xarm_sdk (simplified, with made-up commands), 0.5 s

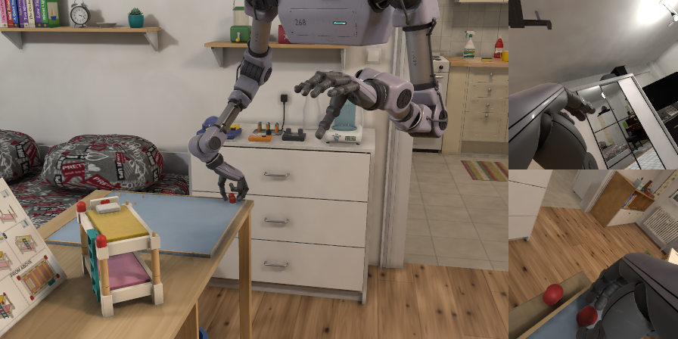R -19 -409 29, 0 0 -100, -76 65 0, 31, tips 15 24 124, 23 70 125, 5 70 125, -11 40 66, -27 38 59. L 476 232 478, 80 -27 -54, -56 -1 -83, 96, tips 15 12 123, 26 -105 124, 5 -106 125, -16 -106 122, -40 -102 103. Base. Camera 1386 816 679, -75 -60 -28, -62 78 0
right.set_servo_cartesian([-19.1, -408.9, 29.2, 180.0, -0.1, -130.6])
right.set_gripper_position(273)
right.move_thumb(14.6, 23.7, 124.3)
right.move_index(22.5, 69.6, 125.2)
right.move_middle(5.0, 69.5, 125.4)
right.move_ring(-11.3, 39.8, 65.9)
right.move_little(-27.1, 37.9, 59.3)
left.set_servo_cartesian([476.1, 232.3, 477.9, -123.2, -9.5, -102.7])
left.set_gripper_position(850)
left.move_thumb(15.0, 12.0, 123.1)
left.move_index(25.9, -105.5, 124.4)
left.move_middle(5.0, -106.2, 125.3)
left.move_ring(-16.1, -106.3, 121.7)
left.move_little(-39.7, -102.0, 103.2)
base.move(0.0, 0.0, 0.0)

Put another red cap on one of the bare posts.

right.set_servo_cartesian([-19.5, -409.3, 28.3, 180.0, -0.2, -130.5])
right.set_gripper_position(199)
right.move_thumb(14.6, 27.2, 124.3)
right.move_index(22.5, 66.1, 125.2)
right.move_middle(5.0, 65.0, 125.4)
right.move_ring(-11.3, 39.8, 66.0)
right.move_little(-27.2, 37.7, 59.1)
left.set_servo_cartesian([476.0, 232.5, 477.9, -123.3, -9.5, -102.7])
base.move(0.1, 0.0, 0.0)
